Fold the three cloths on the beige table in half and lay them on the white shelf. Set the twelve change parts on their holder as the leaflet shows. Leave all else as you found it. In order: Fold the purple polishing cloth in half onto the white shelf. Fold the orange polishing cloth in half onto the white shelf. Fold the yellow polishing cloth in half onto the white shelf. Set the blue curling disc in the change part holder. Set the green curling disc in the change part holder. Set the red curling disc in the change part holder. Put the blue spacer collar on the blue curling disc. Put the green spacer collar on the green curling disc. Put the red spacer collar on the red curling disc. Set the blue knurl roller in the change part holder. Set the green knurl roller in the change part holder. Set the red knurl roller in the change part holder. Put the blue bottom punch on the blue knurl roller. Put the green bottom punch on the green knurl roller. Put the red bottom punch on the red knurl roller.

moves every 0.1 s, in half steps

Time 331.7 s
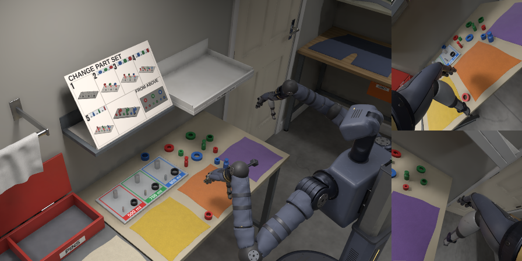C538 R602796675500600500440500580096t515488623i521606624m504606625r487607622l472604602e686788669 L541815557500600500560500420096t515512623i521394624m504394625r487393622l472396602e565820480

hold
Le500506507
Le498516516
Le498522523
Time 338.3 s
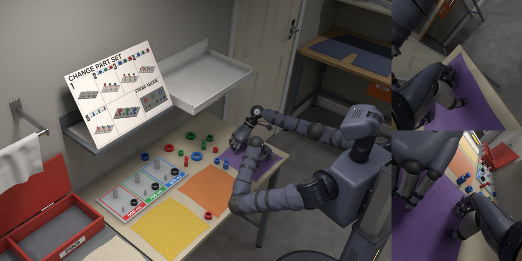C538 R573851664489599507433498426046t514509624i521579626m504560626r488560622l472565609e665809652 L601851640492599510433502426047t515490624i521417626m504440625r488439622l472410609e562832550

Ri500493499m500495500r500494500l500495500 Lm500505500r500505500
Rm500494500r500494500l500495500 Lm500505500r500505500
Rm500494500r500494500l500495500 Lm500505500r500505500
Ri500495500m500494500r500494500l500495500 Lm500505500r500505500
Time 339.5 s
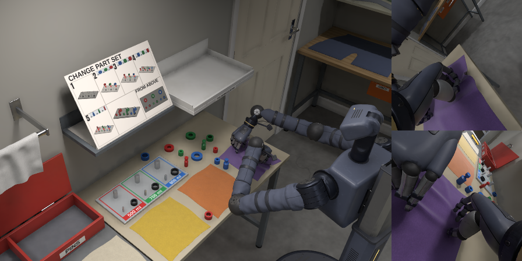C538 R573851664489599507433498426033t515510624i521569626m504546626r488547621l473549609e665809652 L601851640492599510433502426000t518447613i520438622m505462619r488442622l472412609e562832550

Ri500493500 Lt500493498i500511497m500503500r500509500
Lt500493498i500512497m500501500r500507500l501500500
Ri500492499 Lt501492496i500513496r500505500
Ri501490499 Lt501490495i500514496r500504500
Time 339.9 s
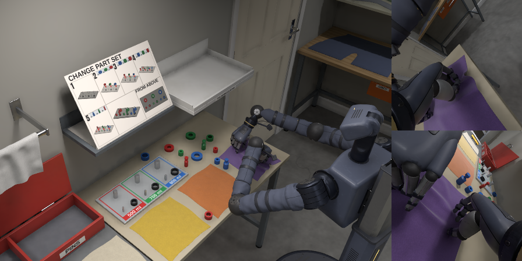C538 R573851664489599507433498426032t515510624i521566626m504546626r488547621l472549609e664809652 L601851640492599510433502426000t518447615i520439623m505462620r488451622l472412610e562832550

Ri500490499
Ri500490499
Ri500489499 Lt501488493i500514494
Ri500489499 Li499515494
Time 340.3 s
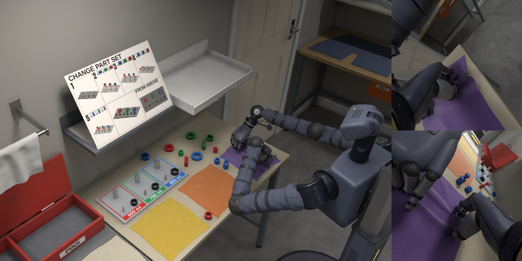C538 R573850664489599507433498426029t515509624i521561628m504546626r488547621l472549609e664809652 L601851640492599510433502426000t519447616i521439624m505462620r488453621l472412610e562832550

Ri500488498
Ri500486497
Rt501523498i499487496m500497498
Rt502539492i498483493m501493496
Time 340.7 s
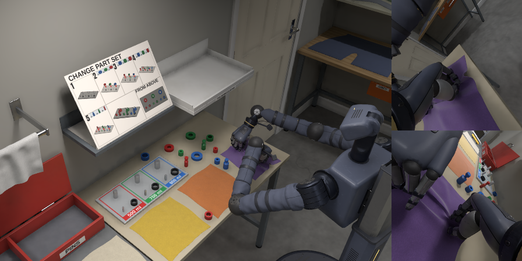C538 R574851665490599507432499426012t515517624i520545624m504544624r488547621l472549609e665809652 L601851640492599510433502426000t518447616i519439624m505462620r488453621l472412610e562832550

Rt504550483i498481490m501490494
Rt504539484i498484491
Rt505537484
Rt505537483
